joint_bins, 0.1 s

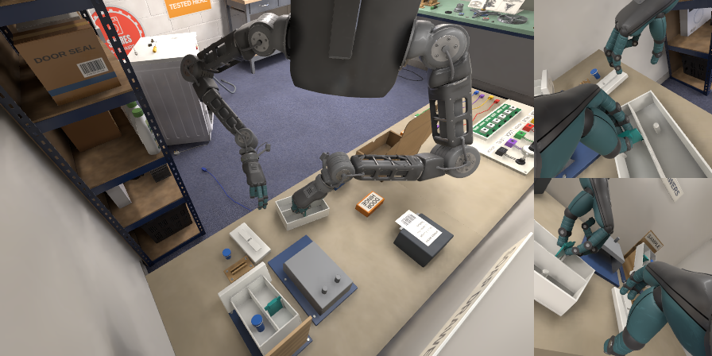R joints -3 69 -53 129 -27 -29 64, 352 -184 881, 35 8 -93, 72 62 32, 72, tips 15 3 124, 23 90 125, 6 91 125, -10 40 66. L joints 15 29 -61 117 22 -62 22, 324 -29 866, -13 -6 -99, -68 73 4, 5, tips 15 -36 124, 24 -55 125, 6 -56 125, -10 -43 56. Torso joints 455. Base. Camera 864 96 1602, -62 -29 -72, -37 93 -6

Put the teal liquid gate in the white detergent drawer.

133 128 126 127 135 129 123 177 128 133 128 128 123 128 128 123 128 128 128 128 128 128 128 127 128 129 128 0 128 128 128 128 128 128 128 128 128 128 128 128 128 128 128 128
